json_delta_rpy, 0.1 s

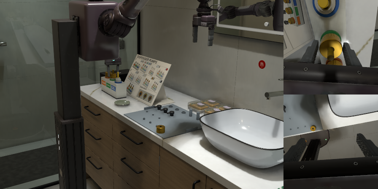R 460 -317 499, 0 0 -100, 0 -100 0, 110. L 373 614 145, 0 0 -100, -99 14 0, 52. Base. Camera -519 -1685 746, 42 86 -29, 90 -44 0

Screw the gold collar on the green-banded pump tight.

{"left": {"grip": 0.37}}
